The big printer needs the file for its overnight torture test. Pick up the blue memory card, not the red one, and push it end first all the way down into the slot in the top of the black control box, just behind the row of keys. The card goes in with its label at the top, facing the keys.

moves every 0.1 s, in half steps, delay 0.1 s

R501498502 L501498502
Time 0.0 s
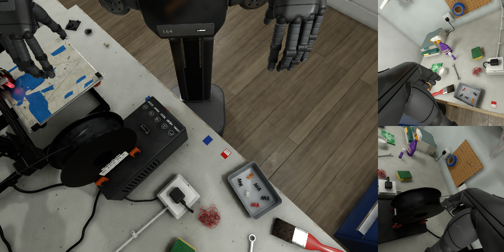C569 R431573317500600500498500400081t513490603i518589604m503590605r489590602l476588586e388547400 L531569313500600500502500600081t513510603i518411604m503410605r489410602l476412586e583543389

L503500503
L513504502497502499500
L534510499495504498500
R501500504 L558520497492508494500
L583534496487514492500
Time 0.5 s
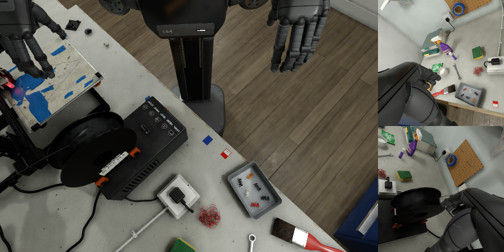C569 R431573317500600500498500400081t513490603i518589604m503590605r489590602l476588586e388547400 L534570312501600498504502600081t513510603i518411604m503410605r489410602l476412586e586545390

L601550496483520489500
L609568498480528486500
L603586498475536483500
L587604501473544482500
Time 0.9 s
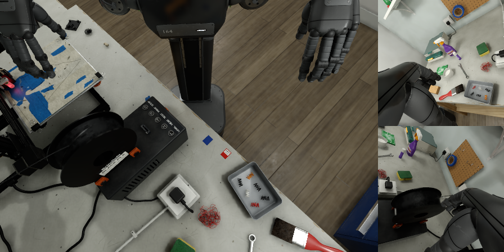C569 R431573317500600500498500400081t513490603i518589604m503590605r489590602l476588586e388547400 L549578311506599489515510598081t513510603i518411604m503410605r489410602l476412586e596553393

L558618503467552480500e599662516
L525626504462558482500e585682506
L494638494457556487500e566696494
L475664471460544501500
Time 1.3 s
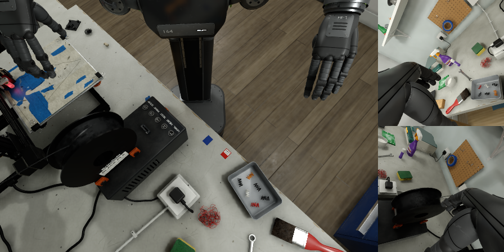C569 R431573317500600500498500400081t513490603i518589604m503590605r489590602l476588586e388547400 L559596310510595469542524587081t513510603i518411604m503410605r489410602l476412586e613577396

L463694449472528516500e520712467
L447718446485518529500
L421724462492514532500e479684471
L391714492497518533500e467668480
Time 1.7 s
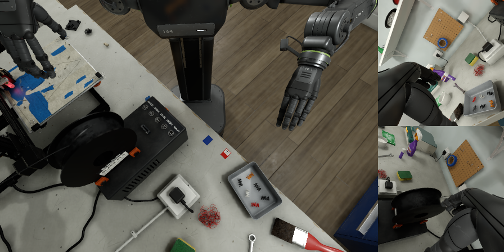C569 R431573317500600500498500400081t513490603i518589604m503590605r489590602l476588586e388547400 L553625302496589455553540575081t513510603i518411604m503410605r489410602l476412586e618610392

L369690519496522531500e457650486
L358660542498524530500e452632491
L360630555499526528500e452612496
L373600562500524523500e455590499
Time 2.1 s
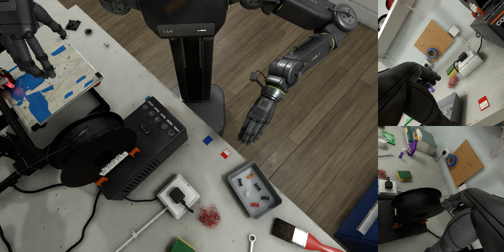C569 R431573317500600500498500400081t513490603i518589604m503590605r489590602l476588586e388547400 L533655304477586454553551568081t513510603i518411604m503410605r489410602l476412586e612635389

L395574556500522519500e464566500
L425548546501516515500e473544501
L455528529e485524501
hold
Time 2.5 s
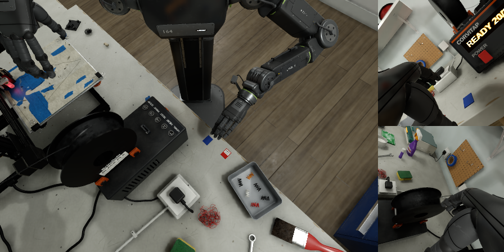C569 R431573317500600500498500400081t513490603i518589604m503590605r489590602l476588586e388547400 L516666312463582457555557561081t513510603i518411604m503410605r489410602l476412586e606648389

L494506506501502502500
hold
hold
hold
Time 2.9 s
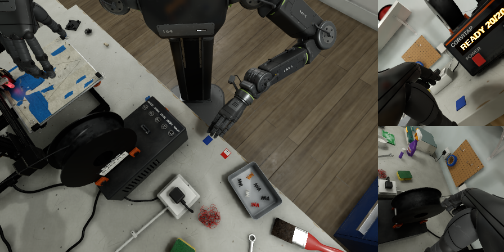C569 R431574317500600500498500400081t513490603i518589604m503590605r489590602l476588586e388547400 L514667313461582458555557560081t513510603i518411604m503410605r489410602l476412586e605649389

hold
hold
L501498502
L501498504
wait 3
L489520493
L479540484
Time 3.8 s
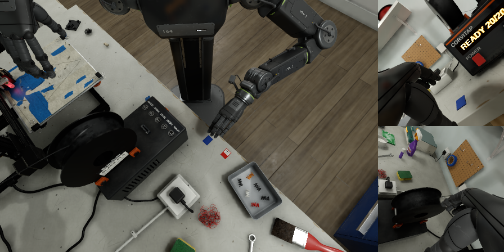C569 R431573317500600500498500400081t513490603i518589604m503590605r489590602l476588586e388547400 L515667313461582458555557561081t513510603i518411604m503410605r489410602l476412586e605648389

L471558476
L468560475
L472556480
L478546485
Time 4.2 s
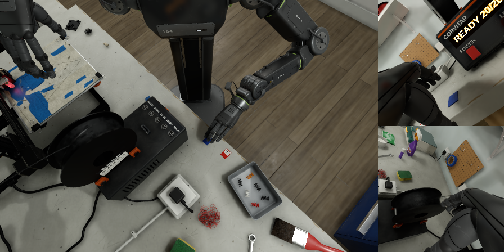C569 R431573317500600500498500400081t513490603i518589604m503590605r489590602l476588586e388547400 L511674310461582458555557561081t513510603i518411604m503410605r489410602l476412586e600654387

L484538491
L490530495
L495526498
L501524502
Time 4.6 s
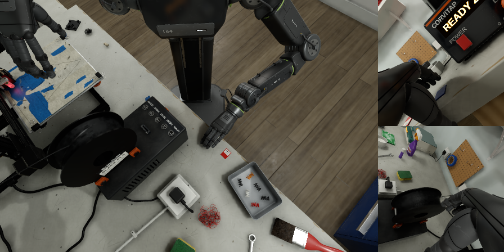C569 R431573317500600500498500400081t513490603i518589604m503590605r489590602l476588586e388547400 L508682307461582458555557560081t513510603i518411604m503410605r489410602l476412586e596659387

L510516509
L519508519
L526504527
L530502532
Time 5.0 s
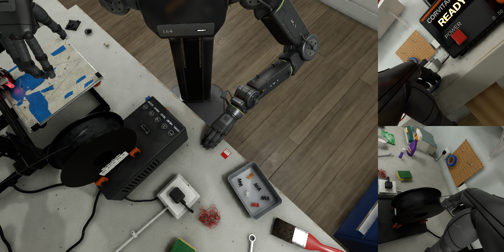C569 R431574317500600500498500400081t513490603i518589604m503590605r489590602l476588586e388547400 L509684308461582458555557560081t513510603i518410604m503409605r489410602l476412586e596659388

L530500532
L530500530
L522500520m500502501
Li500502501m500503501
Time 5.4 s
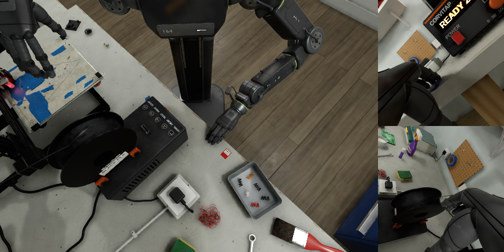C569 R431573317500600500498500400081t513490603i518589604m503590605r489590602l476588586e388547400 L514684313461582458555557560081t513510603i518410604m503409605r489410602l476412586e600656393

hold
L501500504
hold
Lm500504500
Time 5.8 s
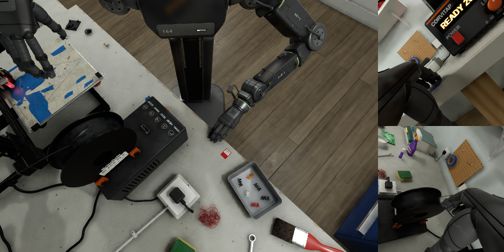C569 R431574317500600500498500400081t513490603i518589604m503590605r489590602l476588586e388547400 L515684314461582458555557560081t513510603i518410604m503409605r489410602l476412586e601655395

hold
L504500505
L508500510
L510500511
L508500510498500501500m500503501
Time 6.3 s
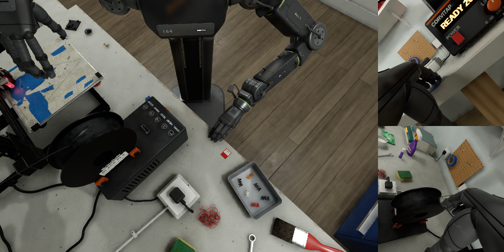C569 R431574317500600500498500400081t513490603i518589604m503590605r489590602l476588586e388547400 L516684315461582458555557560081t513510603i518410604m503410605r489410602l476412586e602655395

L501494502492502507500i500502501
L494488494486504514500
L493486492486504514500
Li500499500m500499500
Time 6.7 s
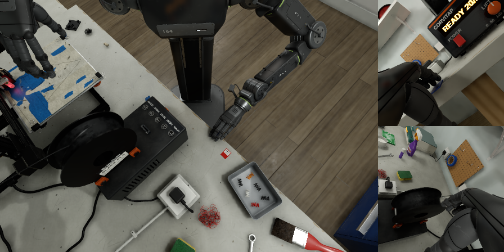C569 R431573317500600500498500400081t513490603i518589604m503590605r489590602l476588586e388547400 L516683314457578455553562557081t513510603i518412605m503413606r489410602l476412586e602655397

hold
Lm500498500
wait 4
L498498501
hold
hold
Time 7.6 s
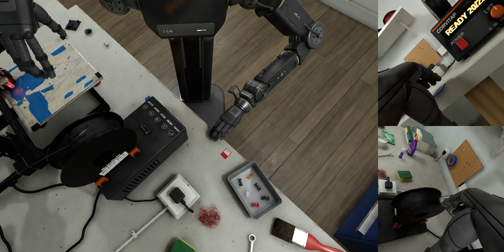C569 R431573317500600500498500400081t513490603i518589604m503590605r489590602l476588586e388547400 L515682314455576453552565555081t513511603i518412605m503411606r489410602l476412586e601656398

hold
L501496504489502512500t500497501i500503501m500502500r500503500l500502501
L501494504476504523500t500492501i500508500m500508499r500508500l500506503
L504494505469504532500t500489501i500512500m500511499r500512500l500508504
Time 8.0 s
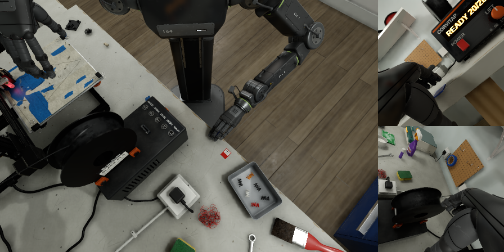C569 R431574317500600500498500400081t513490603i518589604m503590605r489590602l476588586e388547400 L515682314453574451551568553081t513509604i518414605m503412606r490412602l476413586e601656398

L504492505463504534500t500488501i500510500m500511500r500512500
L504492505464506536500t500496500i500499500m500501500r500507500l501505503
L501492504465506533500t500488500i500505500m500504500r500506500l501506502
L501494504475504526500t500499500i500502500r500502500l500502501
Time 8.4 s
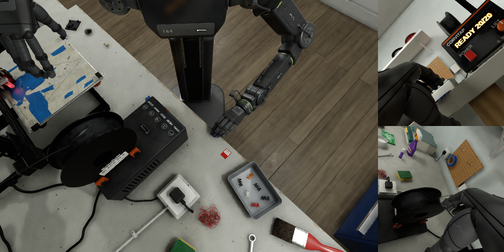C569 R431573317500600500498500400081t513490603i518589604m503590605r489590602l476588586e388547400 L515680314438551440536586535063t513497605i518423606m503421605r490425602l477423591e595662404

Lt500497500m500505500r500502500l500503501
Lt500494500i500502500m500502500
Lt501479498i500510500m500505500l500501500
L499500503498500501500t500498500i500501500m500501500
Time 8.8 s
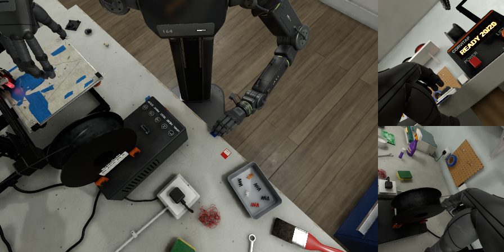C569 R431573317500600500498500400081t513490603i518589604m503590605r489590602l476588586e388547400 L515679314435543438531590530048t513488605i518429606m503426605r490426602l477426592e593664405

Lt500506500m500501500
hold
hold
Lt500495500i500507500m500506500r500507500l499503500
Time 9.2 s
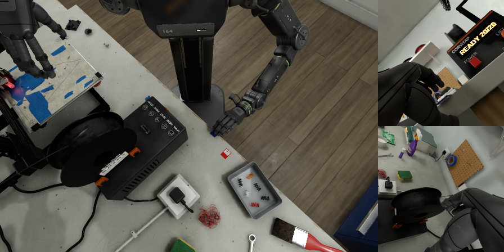C569 R431574317500600500498500400081t513490603i518589604m503590605r489590602l476588586e388547400 L515679314435542437531591529053t513493605i518428606m503427605r490426602l477425592e593664405

Lt500481500i501511501m500510502r500512500
Lt500472498i501507502m499509502l499503500
Lt501472496i501507501m499509501l501504500
Lt502478495i500509500m500511499l501504500
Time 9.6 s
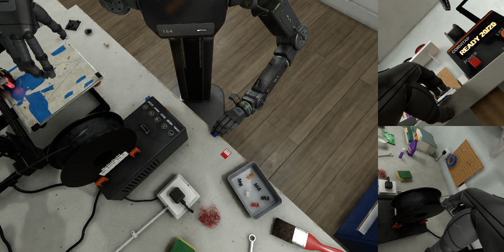C569 R431573317500600500498500400081t513490603i518589604m503590605r489590602l476588586e388547400 L515679314435542437531591529025t513473605i519436607m503436607r490437602l476429592e593664405

Li499511499m501512498
Li499510499m501510499
Lt501497499i499510499m500506499
Lt501494497i500510498m500509498
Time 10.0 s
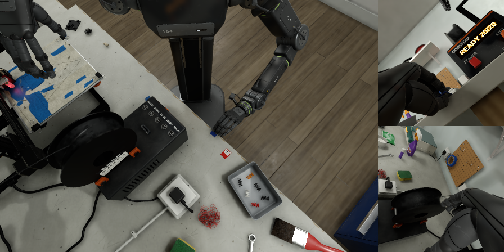C569 R431573317500600500498500400081t513490603i518589604m503590605r489590602l476588586e388547400 L515679314434542437531591529001t514459601i518446607m504446606r490438602l477433592e593664405

Lt502491496i500511498m500511497
Lt502487493i499512497
Lt503483491m500509497
Lt503481489
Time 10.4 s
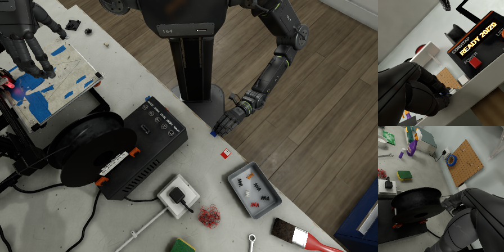C569 R431574317500600500498500400081t513490603i518589604m503590605r489590602l476588586e388547400 L515679314434542437531591529000t515460602i518448607m503449607r490438602l477433592e593664405

Lt503479487
L500496500
L501478502
L501452502502500499500
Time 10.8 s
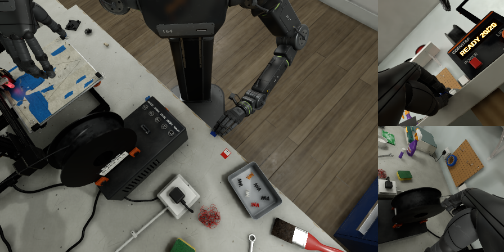C569 R431574317500600500498500400081t513490603i518589604m503590605r489590602l476588586e388547400 L515678314434542437530591529000t514458601i518447607m502448607r490438602l477433592e593664405

L494428502506502494500
L485408501512502487500
L469386502518504479500
L458368500524504472500
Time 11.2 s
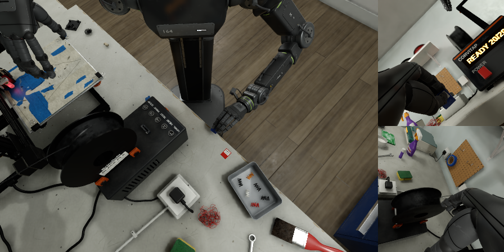C569 R431573317500600500498500400081t513490603i518589604m503590605r489590602l476588586e388547400 L514668314436547439534588532000t515455600i518447607m502450607r490438602l477433592e596661404

L448354501527504469500
L443350501530504466500
L432360499532504463500
L416376496533504461500
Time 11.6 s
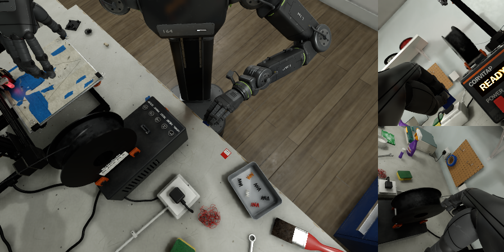C569 R431574317500600500498500400081t513490603i518589604m503590605r489590602l476588586e388547400 L506647313444565449548576544000t515455599i518447607m502450607r490438602l477433592e603652388

L390406490531506462500
L369432484528508465500
L353462480525508468500
L348482477522506471500
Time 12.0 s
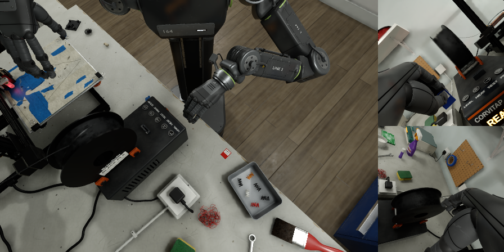C569 R431573317500600500498500400081t513490603i518589604m503590605r489590602l476588586e388547400 L490633311457582463562557554000t515455599i518447607m502450607r490438602l477433592e591647358

L353494480519504476500e348450382
L366502481516504479500e376430406
L390504482513502483500e406420427
L412508484510502486500e428426447
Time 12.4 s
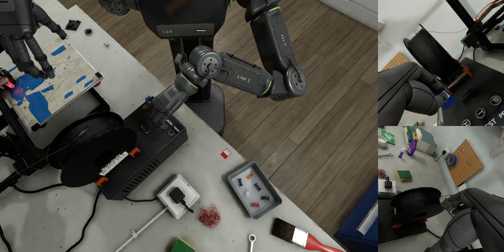C569 R431574317500600500498500400081t513490603i518589604m503590605r489590602l476588586e388547400 L468633307468591474570542558000t515455599i518447607m502450607r490438602l477433592e567640337

L441516489507500491500e459448468
L464524494e478472485
L484522497
hold
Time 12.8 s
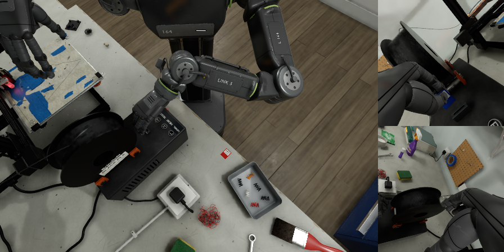C569 R431574317500600500498500400081t513490603i518589604m503590605r489590602l476588586e388547400 L458636305473594478573535559000t515455599i518447607m502450607r490438602l477433592e558631330

hold
hold
L501500502
hold
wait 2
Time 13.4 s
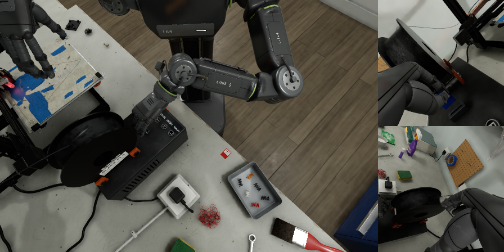C569 R431574317500600500498500400081t513490603i518589604m503590605r489590602l476588586e388547400 L458637305473594478572535559000t515455599i518447607m502450607r490438602l477433592e558631330

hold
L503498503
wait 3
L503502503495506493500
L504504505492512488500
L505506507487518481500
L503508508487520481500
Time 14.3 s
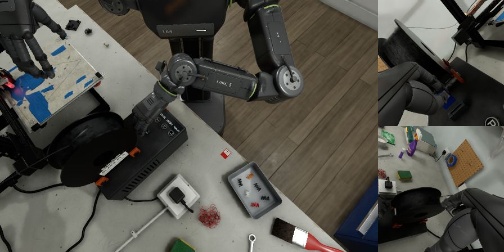C569 R431574317500600500498500400081t513490603i518589604m503590605r489590602l476588586e388547400 L458637305474594477575535557000t515455599i518447607m502450607r490438602l477433592e558630330

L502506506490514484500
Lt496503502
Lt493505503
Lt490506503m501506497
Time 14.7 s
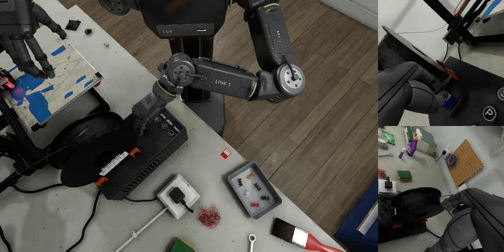C569 R431574317500600500498500400081t513490603i518589604m503590605r489590602l476588586e388547400 L458638306480594473582531548000t518454599i517446608m502451606r490438602l477433592e558627329

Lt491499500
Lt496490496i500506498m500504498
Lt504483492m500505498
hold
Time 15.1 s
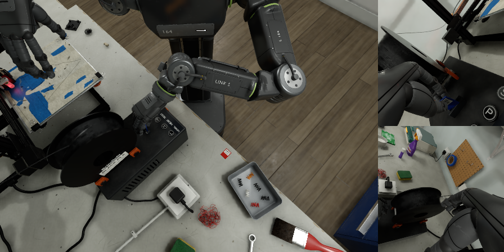C569 R431574317500600500498500400081t513490603i518589604m503590605r489590602l476588586e388547400 L458638306481594473582530548000t506464603i517456605m503453605r490438602l477433592e558627329

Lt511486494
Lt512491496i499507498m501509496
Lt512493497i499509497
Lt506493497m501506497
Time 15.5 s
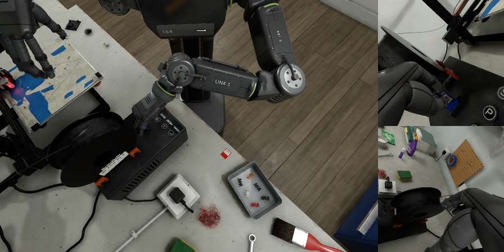C569 R431574317500600500498500400081t513490603i518589604m503590605r489590602l476588586e388547400 L458638306481594473582530548000t514461602i518451607m502453606r490438602l477433592e558627329

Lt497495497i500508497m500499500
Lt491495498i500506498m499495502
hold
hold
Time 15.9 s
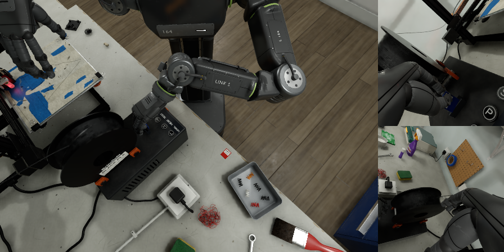C569 R431574317500600500498500400081t513490603i518589604m503590605r489590602l476588586e388547400 L458638306481594473582530548000t518461602i517452606m503455605r490438602l477433592e558627329

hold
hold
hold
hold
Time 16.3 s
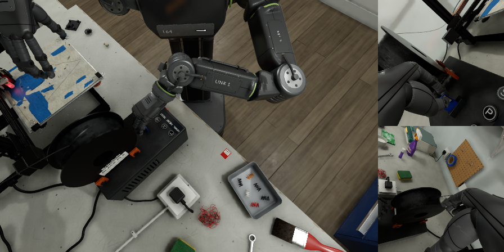C569 R431574317500600500498500400081t513490603i518589604m503590605r489590602l476588586e388547400 L458638306481594473582530548000t513461602i517452606m502451606r490438602l477433592e558627329

hold
hold
hold
hold
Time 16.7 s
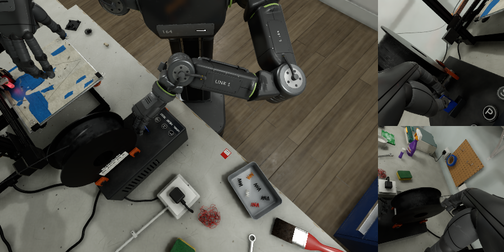C569 R431574317500600500498500400081t513490603i518589604m503590605r489590602l476588586e388547400 L458638306481594473582530548000t512461602i518452606m502451606r490438602l477433592e558627329

hold
L503494503
L501490504498500501500
L498490505492490496500e487478492
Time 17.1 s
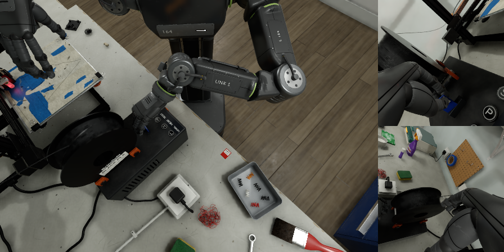C569 R431574317500600500498500400081t513490603i518589604m503590605r489590602l476588586e388547400 L458638306481594473582530548000t512461602i518452606m502451606r490438602l477433592e558627329

L492494507485478493500e474462486
L487498511480466490500e457450481
L485500512477464489500e451446481
L489500510480472492500t503495498m500503499e461458486
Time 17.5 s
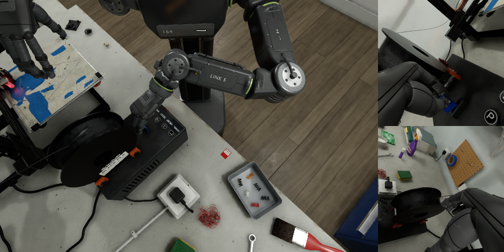C569 R431574317500600500498500400081t513490603i518589604m503590605r489590602l476588586e388547400 L457638306488593465577531555000t512462602i518452606m502451606r489438602l477433592e553621326

Lt504495498m501505498
Lt506495498m501506498
Lm501507498
Lm500504499
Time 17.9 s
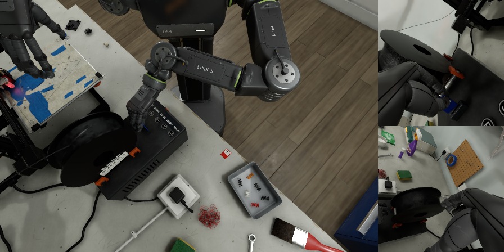C569 R431574317500600500498500400081t513490603i518589604m503590605r489590602l476588586e388547400 L456638307494590457573533560000t514462603i518452606m502452606r489438602l477433592e550618325

Lt501494498m500502499
hold
hold
hold
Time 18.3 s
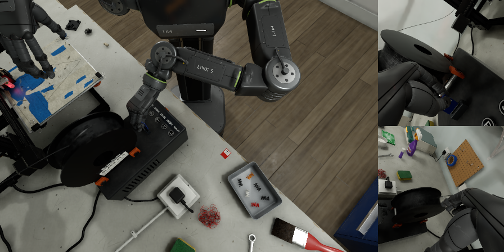C569 R431574317500600500498500400081t513490603i518589604m503590605r489590602l476588586e388547400 L456638307494590457573533560000t515463603i518452606m502454606r490438602l477433592e549617325

hold
hold
L502498499506512498500e515480499
L503498497513524493500e527462499
L504496494516534492500
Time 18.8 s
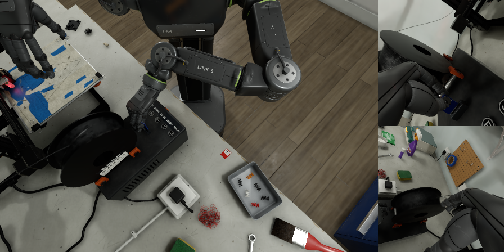C569 R431574317500600500498500400081t513490603i518589604m503590605r489590602l476588586e388547400 L456638307494591458575532558000t515463603i518452606m502454605r490438602l477433592e550617325

L506494494518536491500
hold
L504494499508516497500
hold
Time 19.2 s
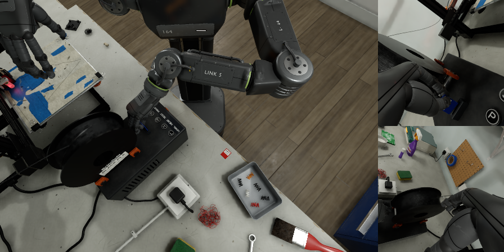C569 R431574317500600500498500400081t513490603i518589604m503590605r489590602l476588586e388547400 L456637306492594468585524547000t515463603i518452606m502454605r490438602l477433592e555612325

L501498502
hold
hold
L501502504500498500500
L501504504
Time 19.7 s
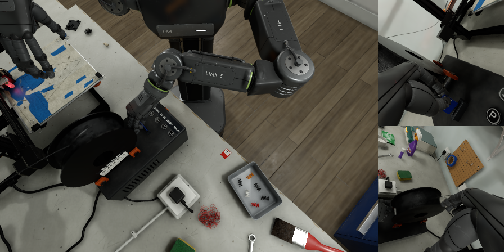C569 R431574317500600500498500400081t513490603i518589604m503590605r489590602l476588586e388547400 L456637306491595468586523546000t515463603i518452606m502454605r490438602l477433592e555611325

L501506504
L501506504
L499506504
hold
